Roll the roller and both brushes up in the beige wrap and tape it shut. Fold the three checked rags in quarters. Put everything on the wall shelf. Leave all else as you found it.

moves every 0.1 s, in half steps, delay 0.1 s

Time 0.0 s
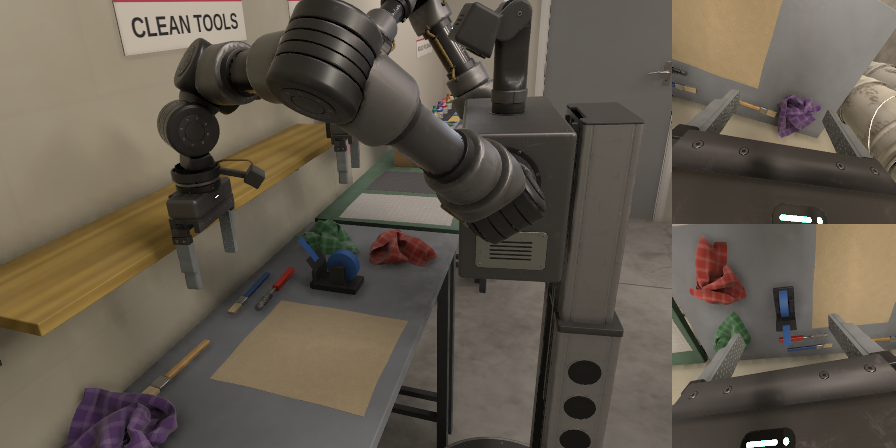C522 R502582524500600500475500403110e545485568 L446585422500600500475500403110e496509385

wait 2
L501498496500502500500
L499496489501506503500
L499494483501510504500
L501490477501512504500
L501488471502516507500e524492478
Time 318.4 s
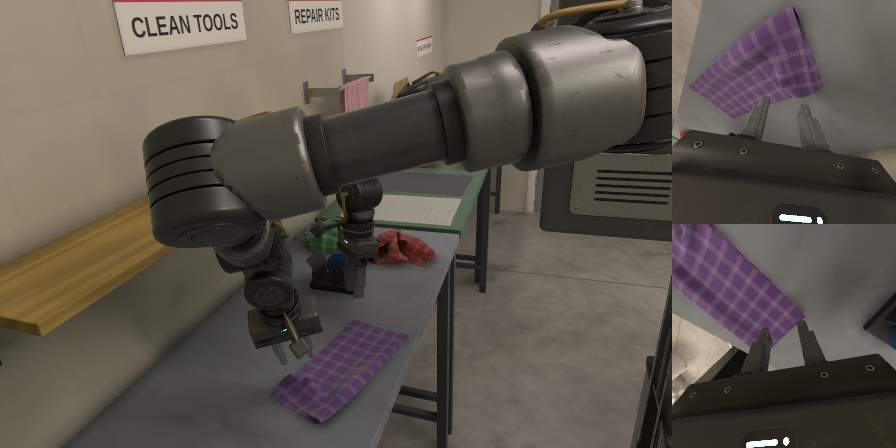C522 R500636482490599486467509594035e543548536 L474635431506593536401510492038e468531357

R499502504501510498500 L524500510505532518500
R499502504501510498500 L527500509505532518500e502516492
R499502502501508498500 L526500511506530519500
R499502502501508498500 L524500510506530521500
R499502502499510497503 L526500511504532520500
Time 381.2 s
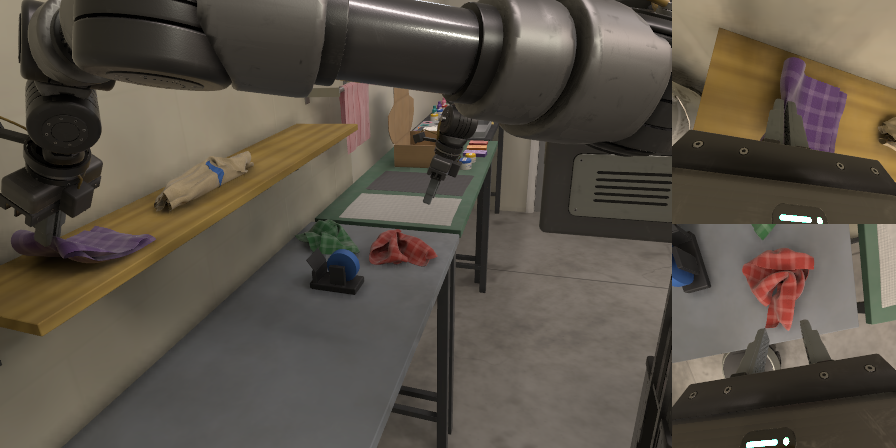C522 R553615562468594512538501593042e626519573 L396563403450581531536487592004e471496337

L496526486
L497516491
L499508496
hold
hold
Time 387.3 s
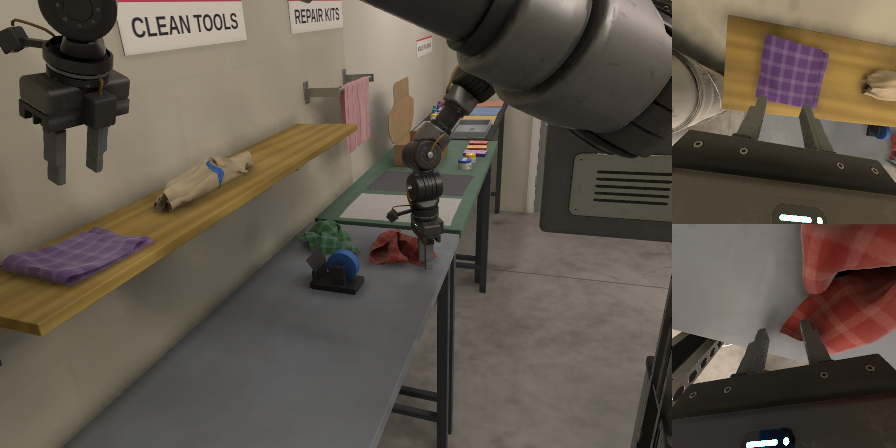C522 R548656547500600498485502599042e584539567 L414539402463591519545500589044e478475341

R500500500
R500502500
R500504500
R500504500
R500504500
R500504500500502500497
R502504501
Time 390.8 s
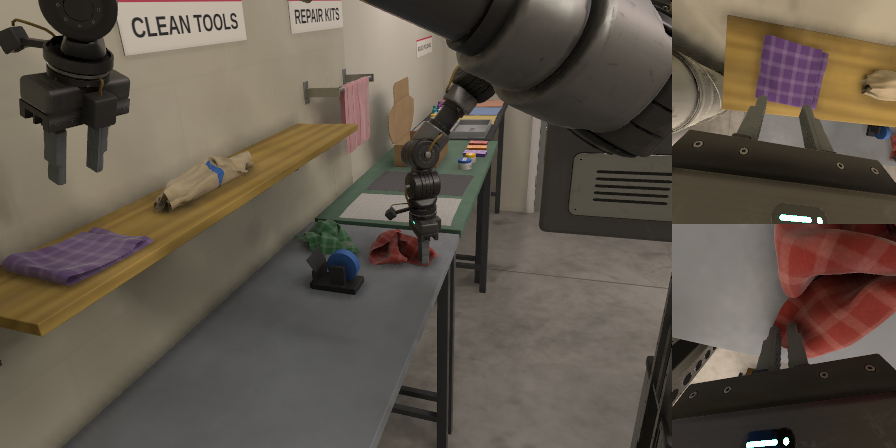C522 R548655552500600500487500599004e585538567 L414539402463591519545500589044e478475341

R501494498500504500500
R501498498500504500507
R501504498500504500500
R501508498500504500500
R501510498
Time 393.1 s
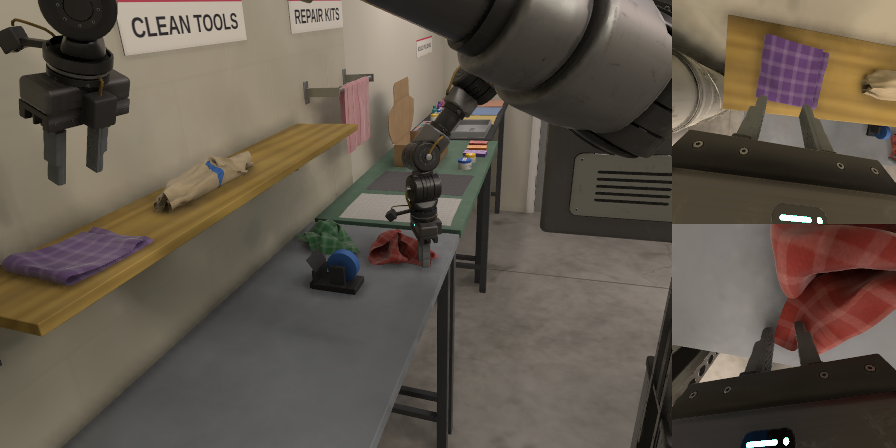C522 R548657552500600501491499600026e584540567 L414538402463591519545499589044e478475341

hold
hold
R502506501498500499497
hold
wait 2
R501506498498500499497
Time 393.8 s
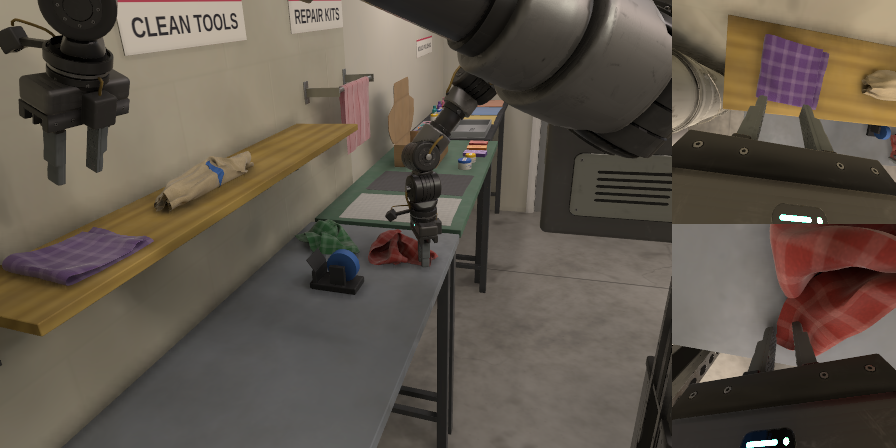C522 R548657552500600500491500600023e584540567 L414538402463591519545499589044e478475341

hold
R503506499
hold
R503506499500500500497
hold
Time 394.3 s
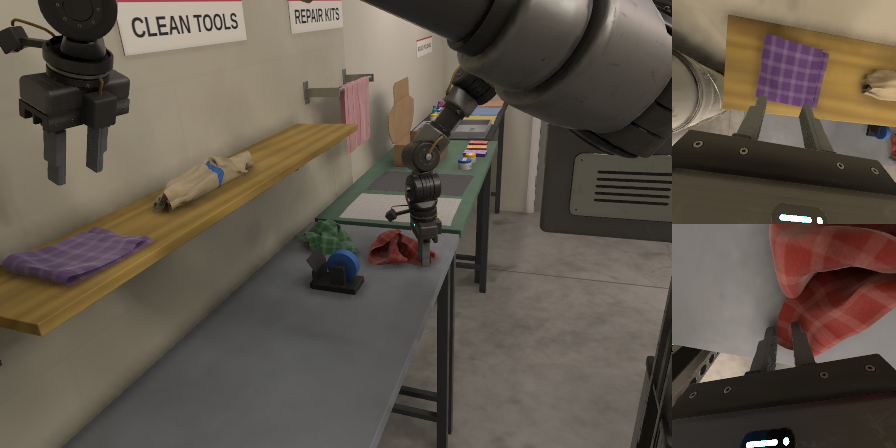C522 R548657552500600501491499600018e584540567 L414539402463591519545499589044e478475341

hold
hold
R500506500498500499496
hold
R502506501
hold
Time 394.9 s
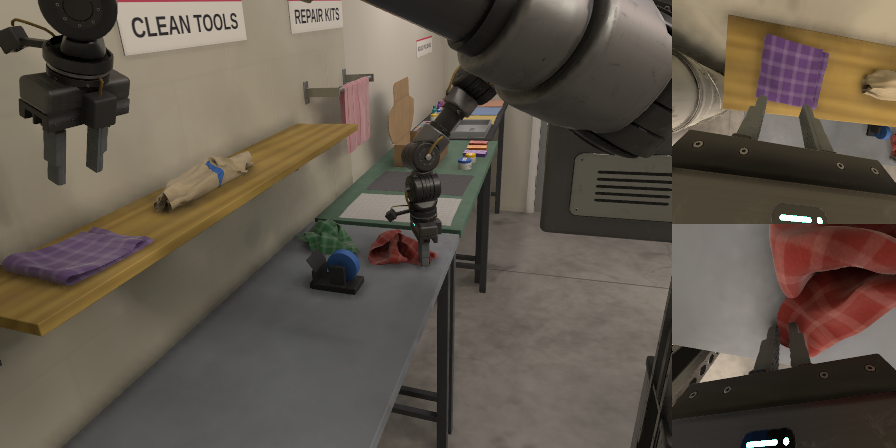C522 R548657552500600500491500600014e584540567 L414538402463591519545499589044e478475341

R503506499500500500493
R502506501500500500493
R502506501498500499495
hold
hold
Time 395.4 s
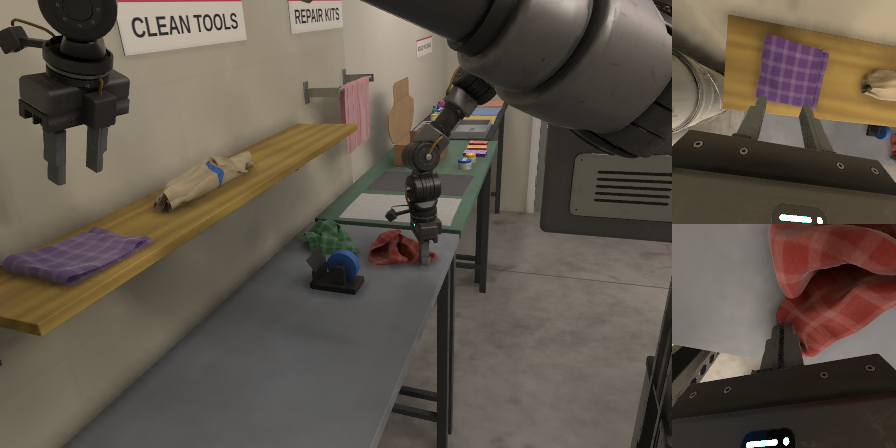C522 R548657552500600500491500600002e584540567 L414538402463591519545499589044e478475341

hold
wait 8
R500496500502500501500 L508502502501500503500
R499480502506500502500 L520504504503502505500
R496456505510498503500 L534504505504506506500
R496436507511498504500 L545506504504506508500
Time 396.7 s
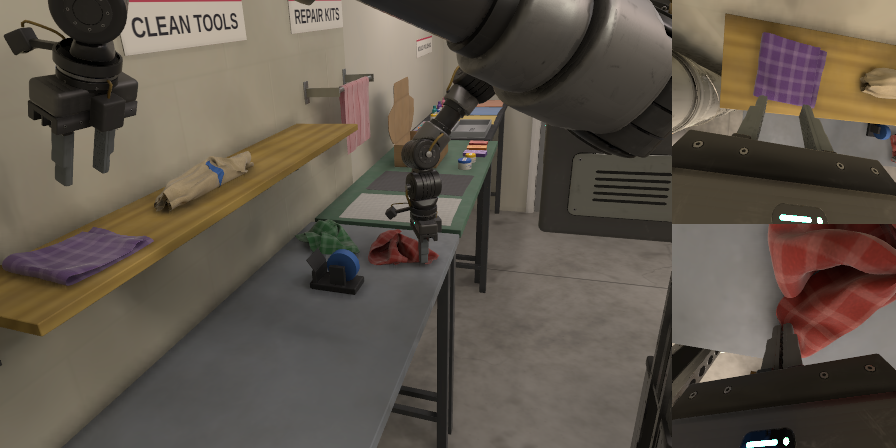C522 R547653552499600504491496599002e586537568 L418539403461589522547499588044e479475337

R496428507513498504500 L549506505503506509500
R494428506513498504500 L546508507506508508500
R491430510511498504500 L539510509506508508500
R489430509510498503500 L533514509504506508500
R489432507508498502500e504458506 L529516509504506506500
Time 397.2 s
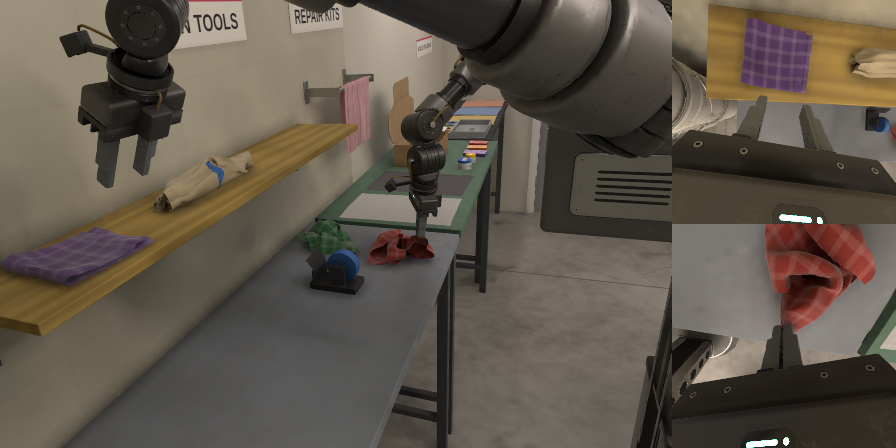C522 R545633554494599515489485598002e590526571 L429542405455585528552500585044e480477329

R490432505506498502500 L525518508504506506500
R490430505506498502500 L524522510506506506500
R488430505508498502500 L524524510506508508500
R488432505508500502500 L524524510506508508500
R487430506505500504500 L523526512508508509500
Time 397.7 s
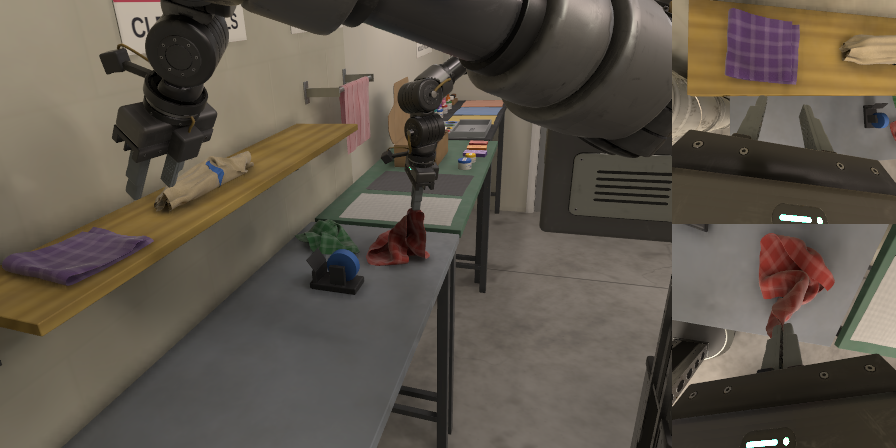C522 R542614556491597520488479597002e592516572 L436547408451580535558500582044e480482325

R488430505505498504500 L523530514508508509500
R491432501506496502500e499460497 L523530514508508509500
R489430501506498502500e497458497 L523532514508510509500
R487430500506498502500e494450494 L523532512508510509500
R488430498506496502500e492444491 L525534512508510509500
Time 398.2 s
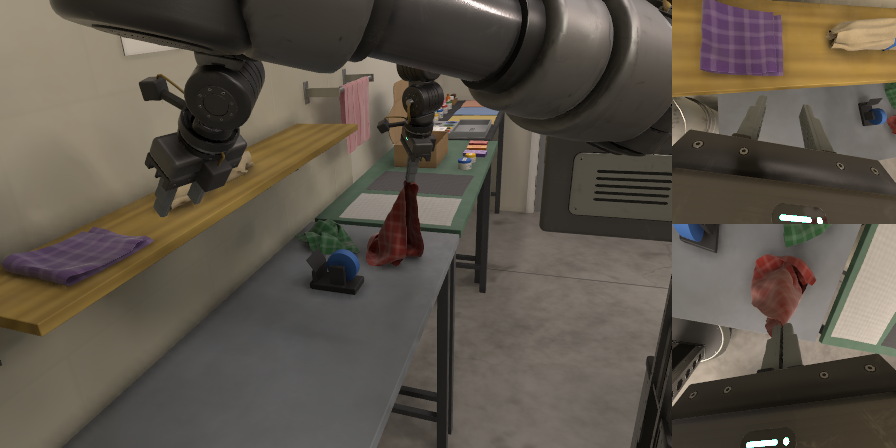C522 R539595557487596525487474596002e593505571 L442556412448573544564500577044e478490321

R489430494504496499500e493438489 L525534514508510509500
R490430492504496499500e494436487 L524534516510510509500
R490432492504498501500e495438484 L524536516510510509500
R486430491504496501500e494434479 L528538518510510509500
R487432487504496499500e492438479 L528540518511510510500
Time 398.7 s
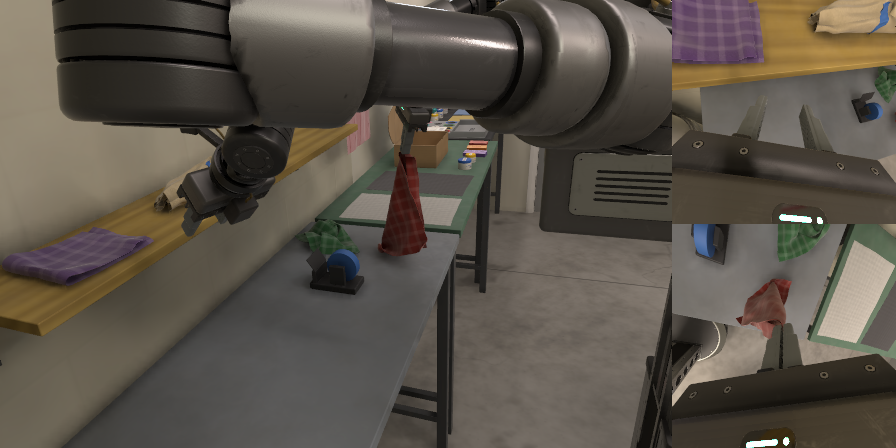C522 R536576555485595528484470594002e592488567 L449566416446565554571500570044e477501318

R485436480504496499500e484434472 L528542518513510511500
R481440468504494499500e477434467 L529544520513512511500
R476450457504494499500 L531546521514512509500
R477462448503494499500 L531546521514512509500
R474472443503492499500 L529544520513512511500e516582484
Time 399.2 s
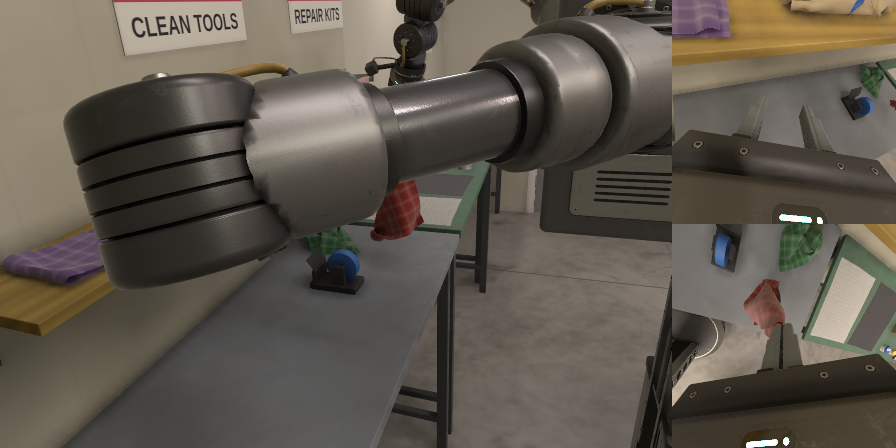C522 R531561545484594531479466592002e585473559 L457578422447553566578499563044e479522313

R474480439503492499500e446454453 L527538519511512510500e516576489
R472486436503492499500e443446442 L530536518512512508500e520576492
R474486437503492499500e447458443 L530536518512510508500e518572497
R472486436503494499500e448472447 L532536517512510508500
R470488438503494499500e446478447 L534532519512512508500
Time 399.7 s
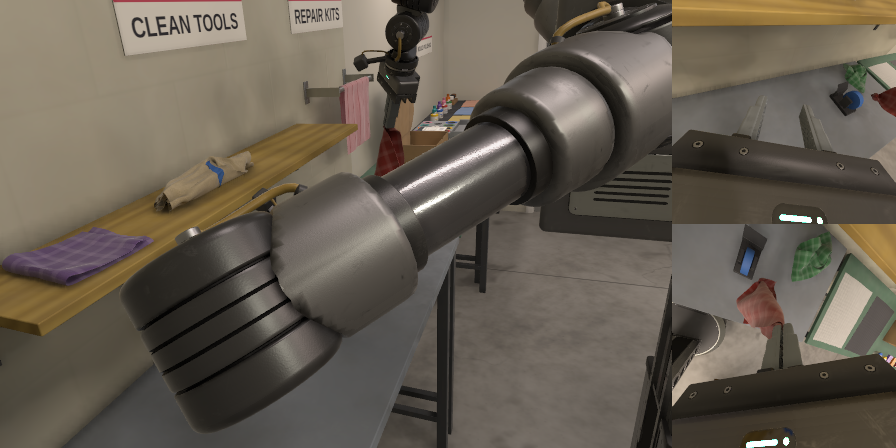C522 R524557528483593533473464589002e570461545 L465588427451542576584499555044e483541312

R465492440503492499500e446482447 L532530519510510508500
R462496443504492501500e447488445 L534528519511510506500
R460498443504492501500 L536528520511510506500
R457498444504494501500 L534526518509510505500
R455498445504494501500 L537524516510510503500
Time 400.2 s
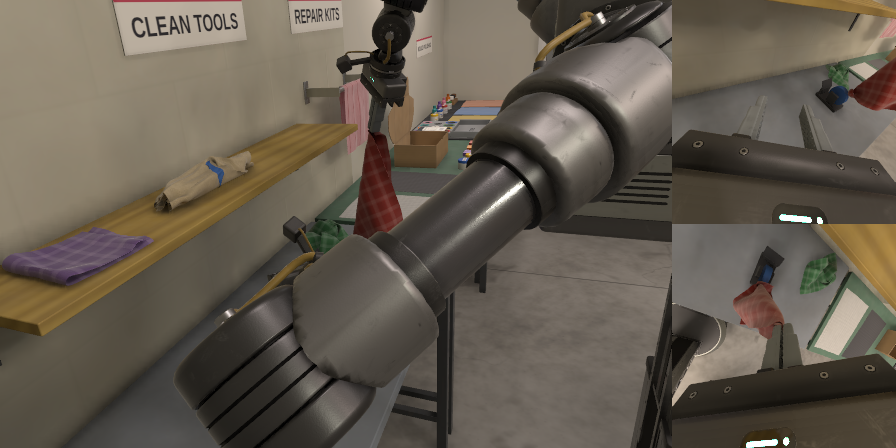C522 R513555512481592535467461586002e556458530 L474596432456532584589500546044e487555315

R452500448504494501500 L535522516510510503500
R451502450504494501500 L532522517507510504500
R453502451506494502500 L534524518507510504500
R454502449506492502500e462502437 L535524516507508504500
R452502448506492502500e467500434 L535522516510508503500
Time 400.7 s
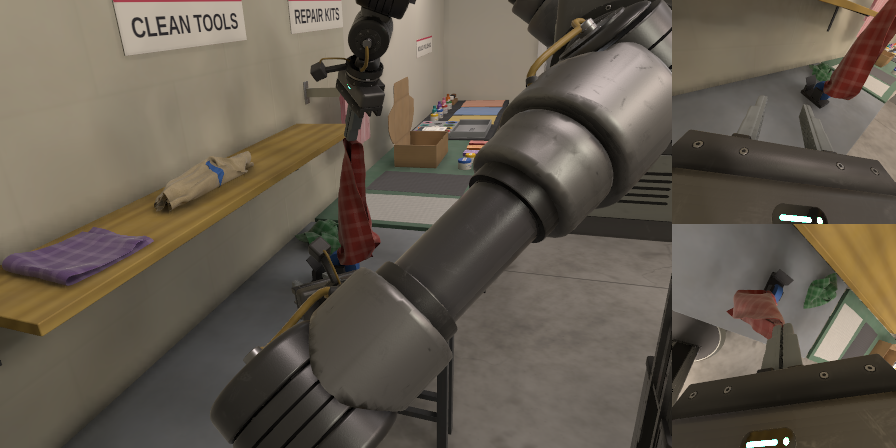C522 R500556498478590537462457582002e544459514 L483602436463524590592500538044e491564318

R452502448506494502500e472494424 L535524516510510503500
R455502452504494501500e478492426 L533522515507510504500
R466500464504496501500 L525516512505508504500
R476500475501496503500 L518510508504504501500
R491502489 L509506505
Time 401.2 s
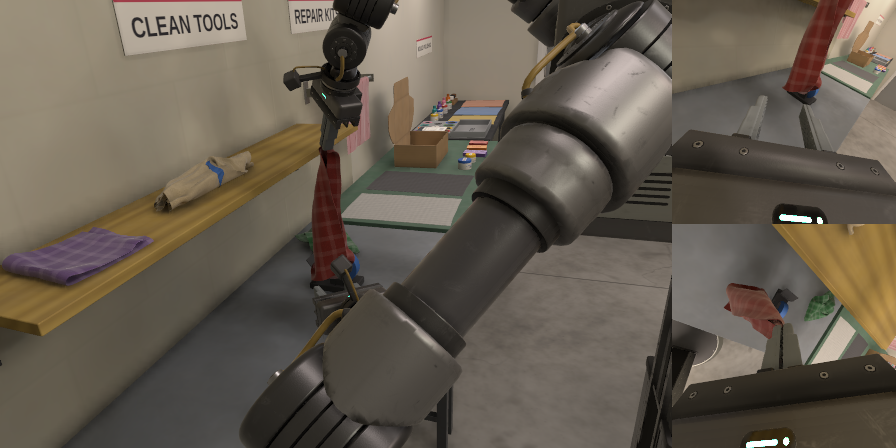C522 R490556486475588540459453578002e538459498 L491607440469517593595500532044e493570321

R498500499
hold
hold
hold
hold
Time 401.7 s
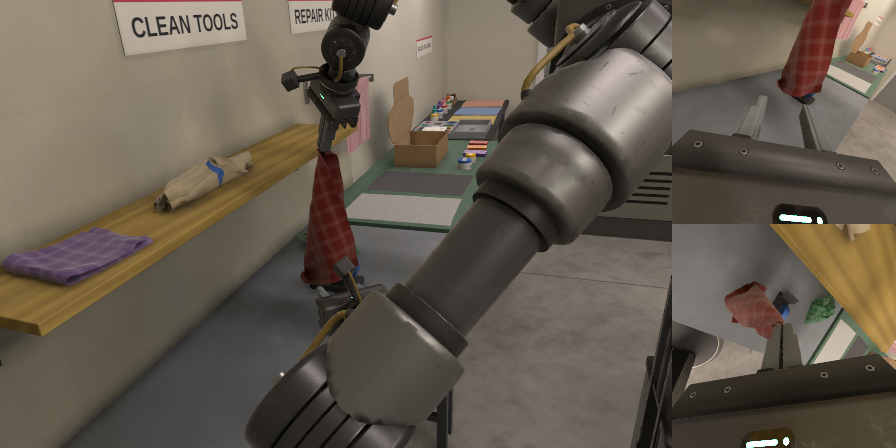C522 R489556486475588539459453578002e538459498 L491608440469517593595500532044e494570321

R500500500
hold
hold
hold
hold
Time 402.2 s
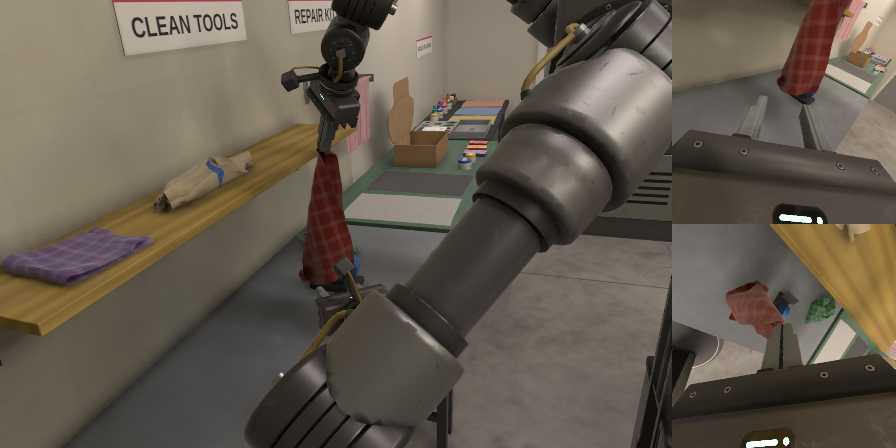C522 R489556486475588539459453578002e538459498 L491608440469517593595500532044e494570321

hold
hold
hold
hold
hold
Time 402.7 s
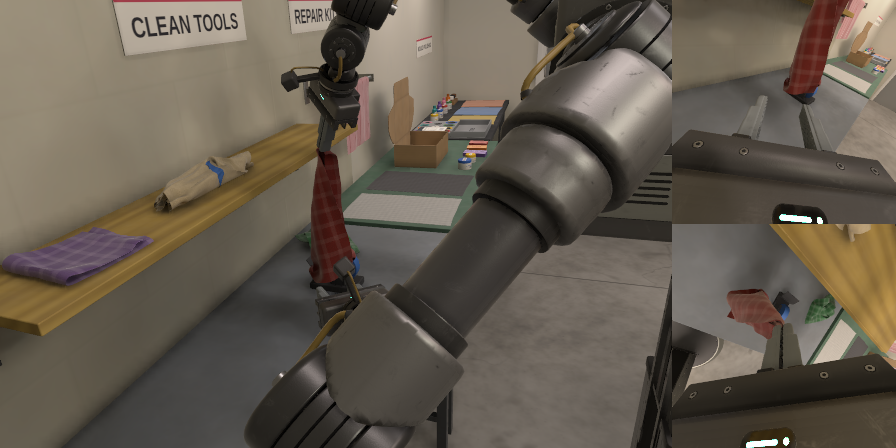C522 R489556486475588539459453578002e538459498 L491608440469517593595500532044e494570321

hold
hold
hold
hold
hold
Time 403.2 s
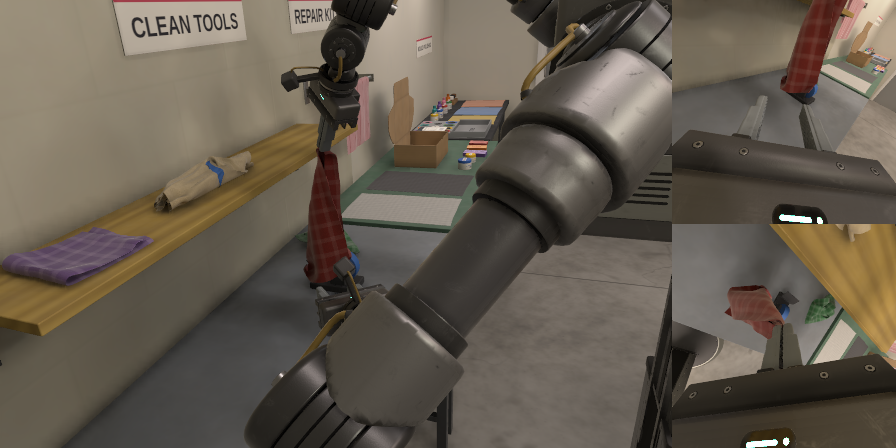C522 R489556486475588539459453578002e538459498 L491608440469517593595500532044e494570321

hold
hold
hold
hold
hold
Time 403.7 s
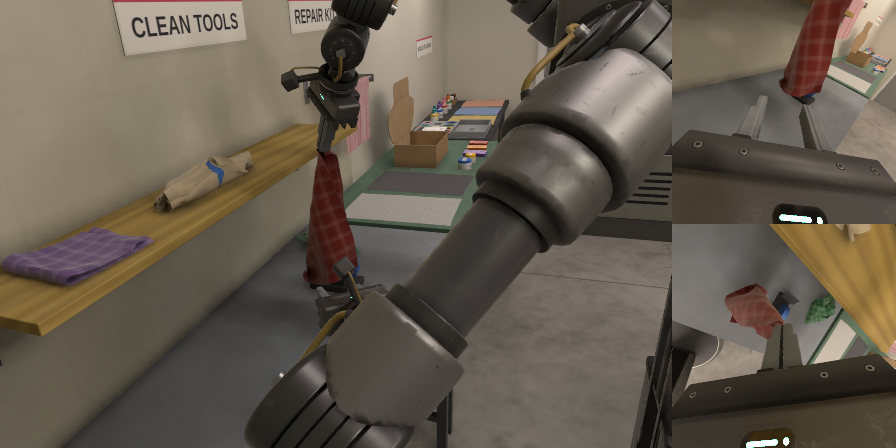C522 R489556486475588539459453578002e538459498 L491608440469517593595500532044e494570321

hold
hold
hold
hold
hold
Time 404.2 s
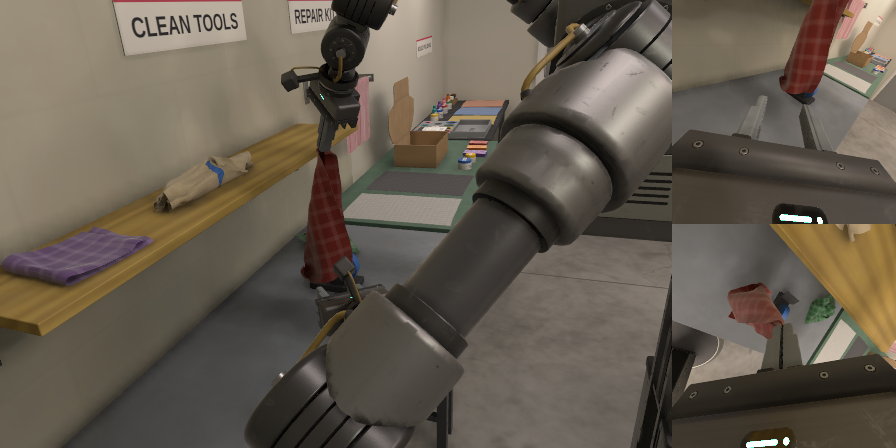C522 R489556486475588539459453578002e538459498 L491608440469517593595500532044e494570321

hold
hold
hold
hold
hold
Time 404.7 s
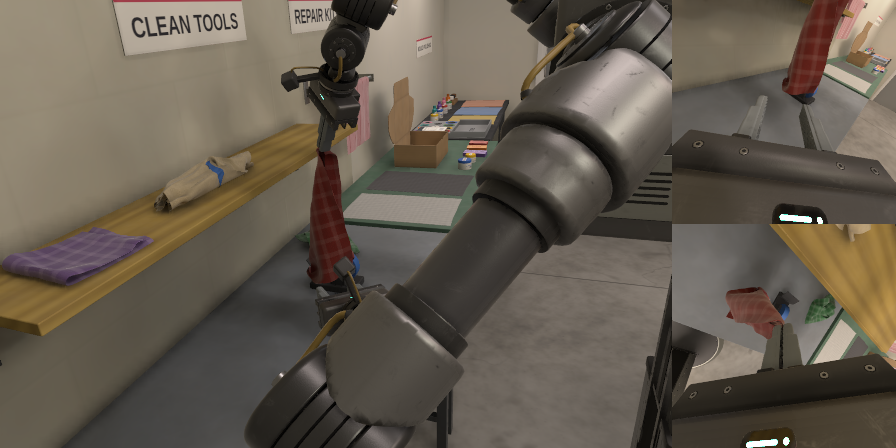C522 R489556486475588539459453578002e538459498 L491608440469517593595500532044e494570321

hold
hold
hold
hold
hold
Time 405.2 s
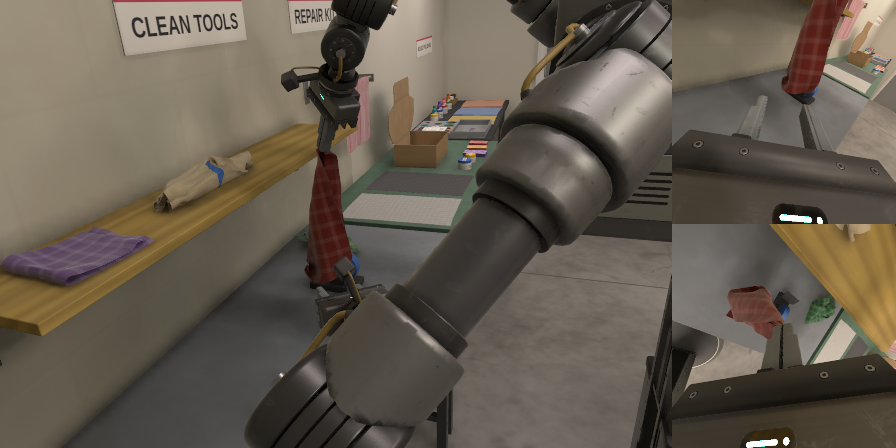C522 R489556486475588539459453578002e538459498 L491608440469517593595500532044e494570321

hold
hold
hold
hold
hold
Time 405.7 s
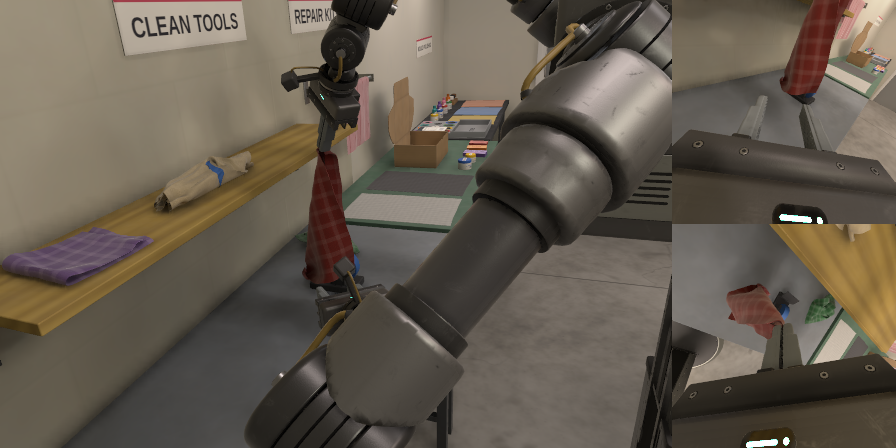C522 R489556486475588539459453578002e538459498 L491608440469517593595500532044e494570321

hold
hold
hold
R500500500500504500500 L501500504
R501500503500510500500 L502500507502498501500
R501500503501518498500 L503502511502494501500
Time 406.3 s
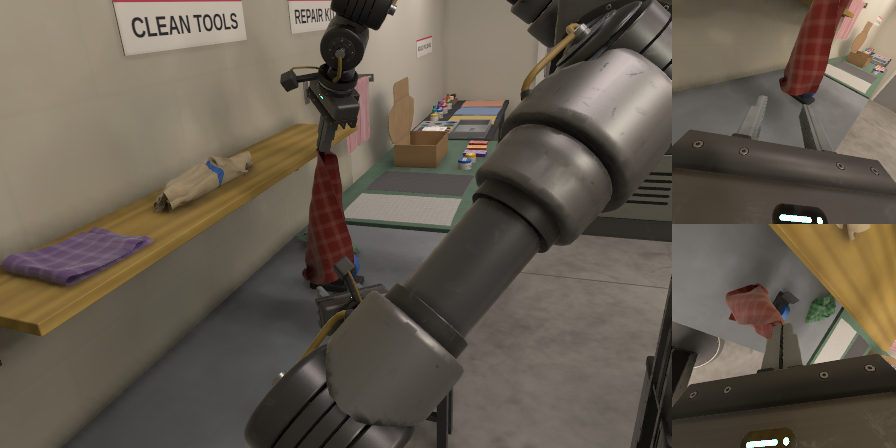C522 R489556486476588540462454580002e537460497 L491608441468517593595500532044e494571322

R501498503499524497500 L505504516502492501500
R499498502498528499500 L504504520502492501500
R501500503498528499500 L505504518502492501500
R501500503498528499500 L505504518502492501500
R502500501498526499500e496500480 L505504518502492501500
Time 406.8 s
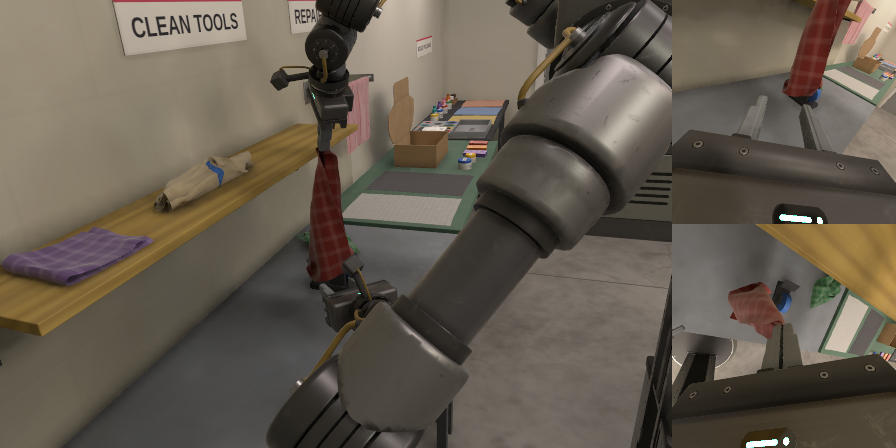C522 R489556487488590543482456588002e535462494 L492609445462515591592500539044e497578328

R502500501498526499500e500494473 L505502518502492501500
R502498501498528499500 L505502518502492501500e508520528
R501498503497528501500 L505504518501492503500
R499500504497526501500 L504504520499492502500
R501502504498528499500 L504504520500492500500
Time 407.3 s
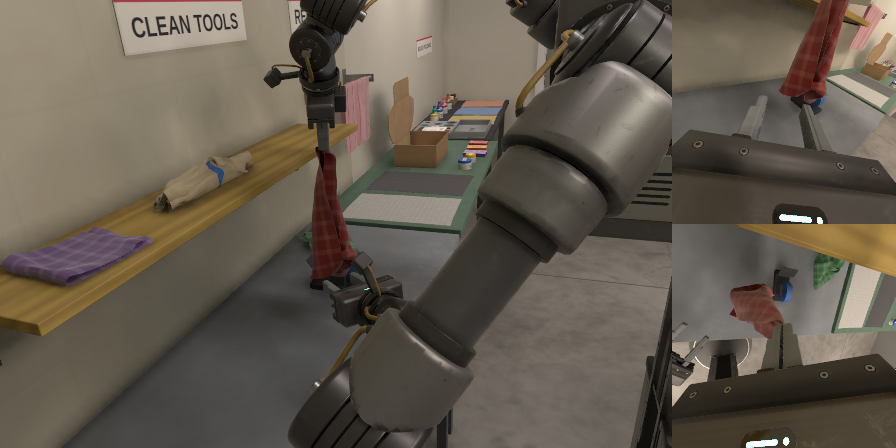C522 R489556487498591542505458590002e534463490 L493610451455514588589501545044e500584335

R501500503498528499500 L505502518502492501500
R500498500497526501500 L505504516502492501500
R502498501497526501500e497502489 L505504516502492501500
R502500501497528501500e501496484 L506504519502492501500
R501500503497528501500 L505502518502492501500
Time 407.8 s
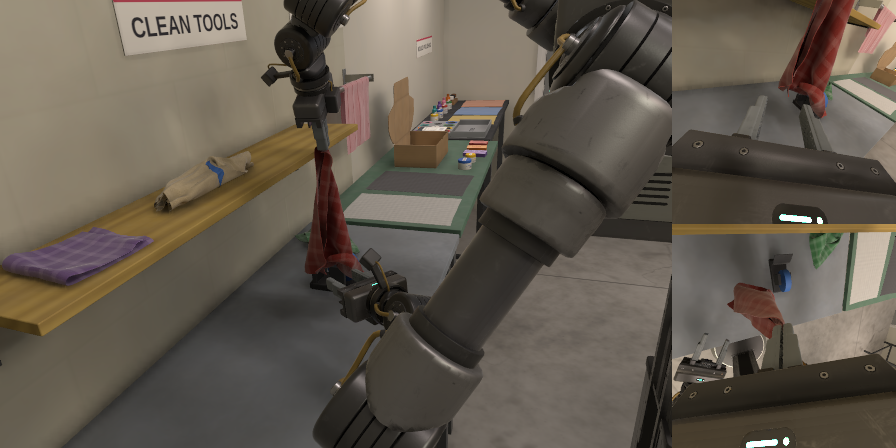C522 R490556488509591540529460587002e532464488 L494611456449512585586500552044e505590342

R501500503497528501500 L503504518502492501500
R501500503498526499500 L503504518502492501500
R499500502498520499500 L504502514502494501500
R499500502497512501500 L503502509502496501500
R500498500499506502500
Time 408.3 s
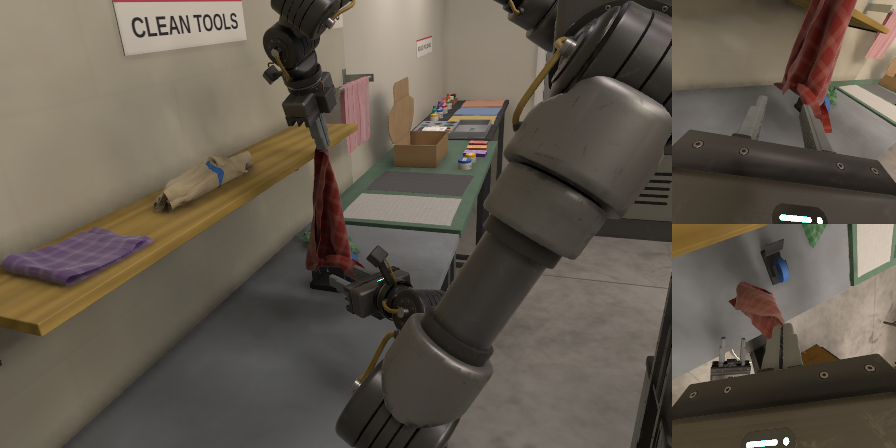C522 R490556489516592535546462580002e531467488 L495612460444510582582500557044e509594348

hold
hold
hold
R500500500
hold
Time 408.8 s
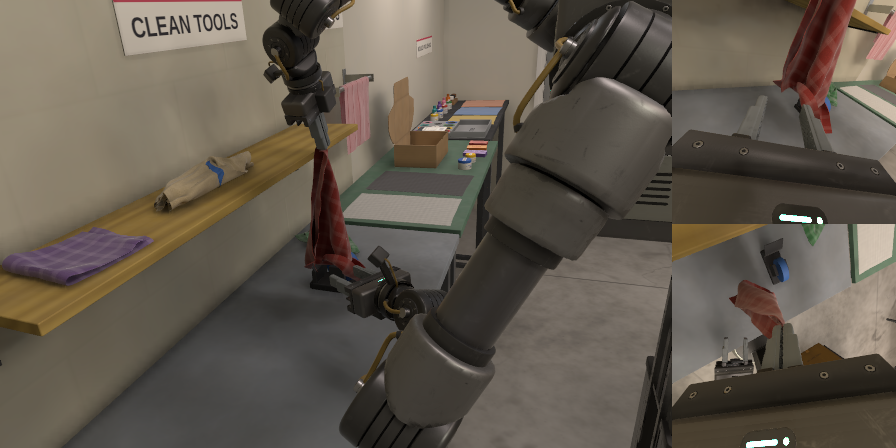C522 R490556488516592535547462580002e531467488 L495612460443510582582500557044e509595348

hold
hold
hold
hold
hold
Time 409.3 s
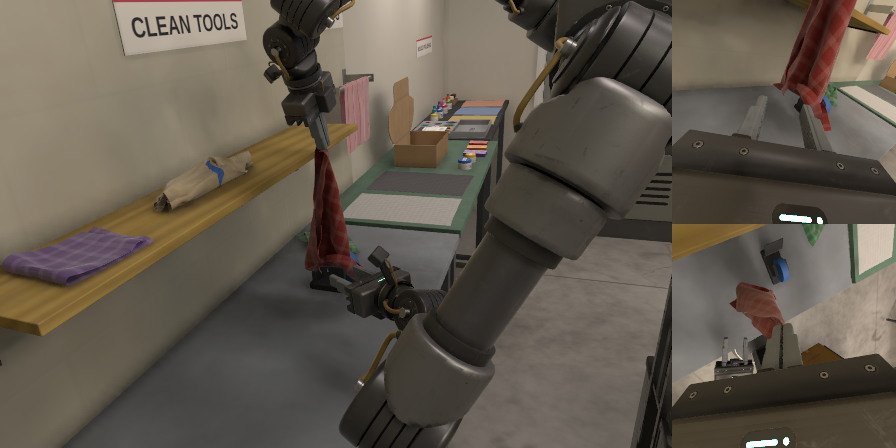C522 R490556488516592535547462580002e531467488 L495612460443510582582500557044e509595348

hold
hold
hold
hold
hold
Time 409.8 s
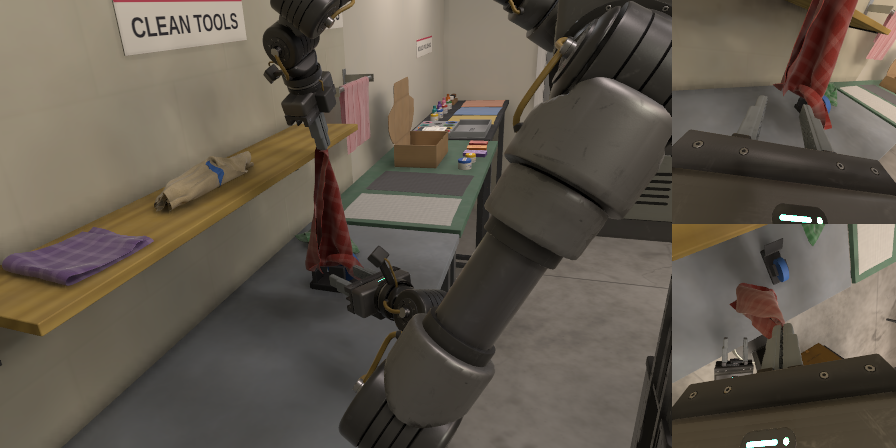C522 R490556488516592535547462580002e531467488 L495612460443510582582500557044e509595348

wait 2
L497498501499504504500
L493498502498510508500
L489498503496520511500
L485500501495526515497
L483498501494528519500
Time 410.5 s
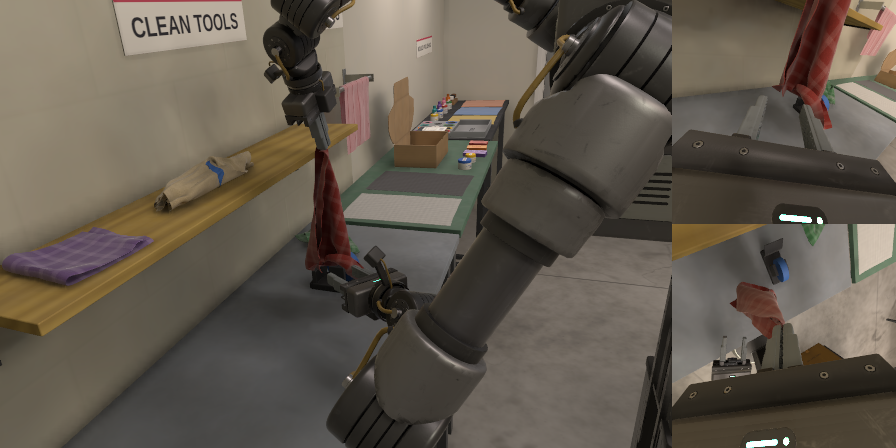C522 R490556488516592535547462580002e531467488 L493611460451508587587507548044e502589344

L483498501494528519500
R502500501 L485500501494530517500e447446487
L484500503494530517500
L484500503494530519500
L485500501494530519497
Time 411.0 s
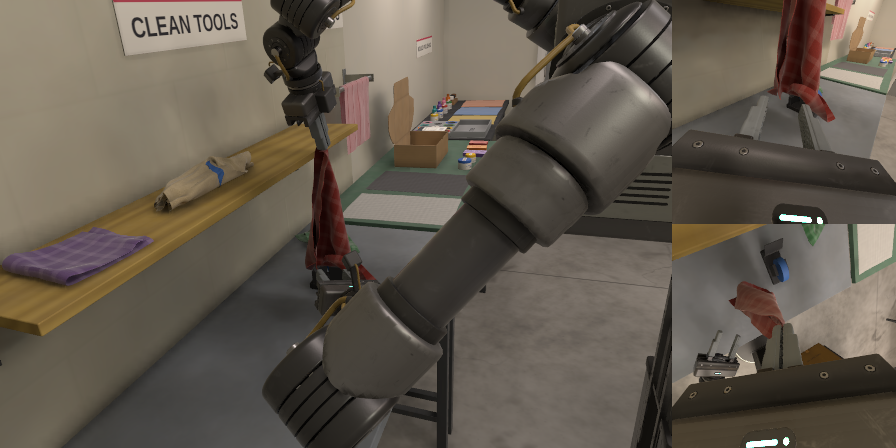C522 R490556488516592535547462580002e531467488 L489611461475507597594524523041e490576341

L483500501494528517500
L482500503494528517500
L481500506494528519500
L483500507492528518500
L482500509493528516500
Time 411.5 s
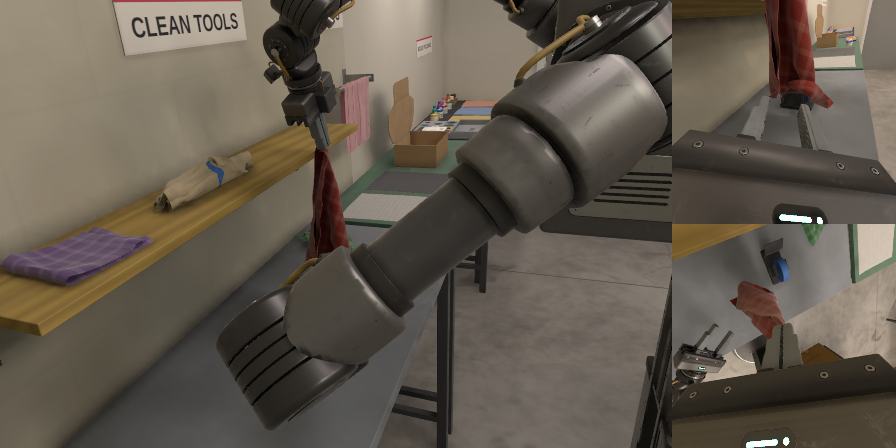C522 R490556488516592535547462580002e531467488 L484612461500510600591541496038e481565343

L482500509494530517497
L482502509494530517497
L480502510494528519500
L482502511494528519500
L480500510494528519500
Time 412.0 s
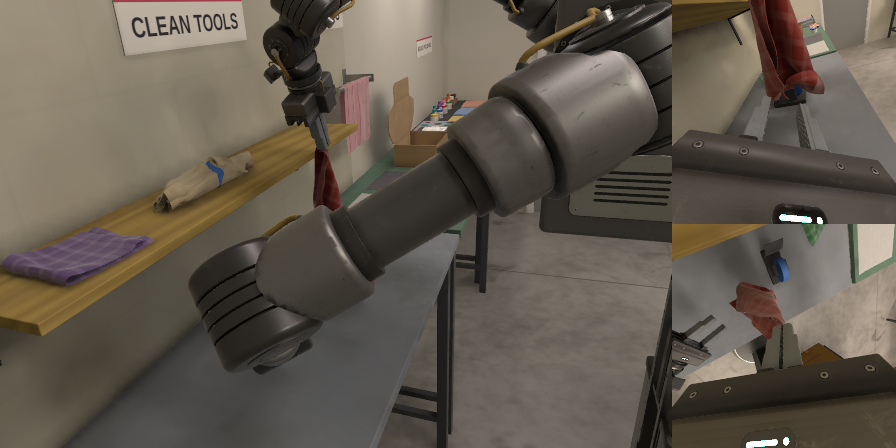C522 R490556488516592535547462580002e531467488 L479612464524518595578555470035e476556352

L480502508494528517500
L481502506494526517500
L485502506496522513500
L490500505497514510500
hold
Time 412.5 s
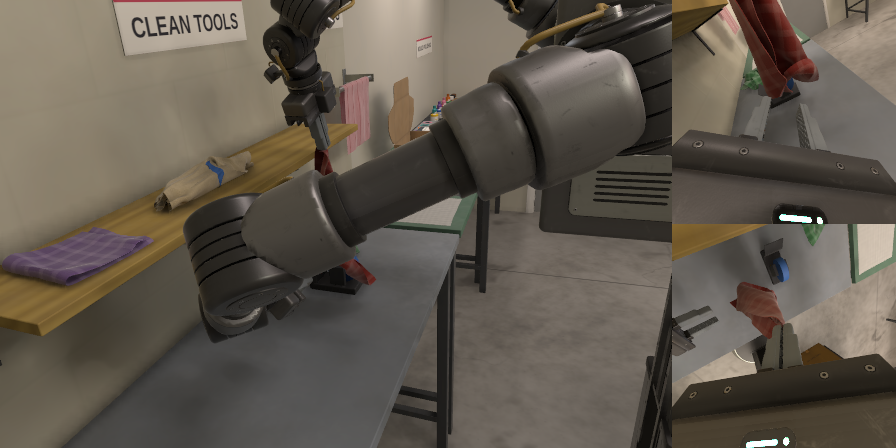C522 R490556489516592535547462580002e531467488 L474613466542526587561563451035e473550362

L500498500499502502500
hold
hold
hold
hold
L502502501
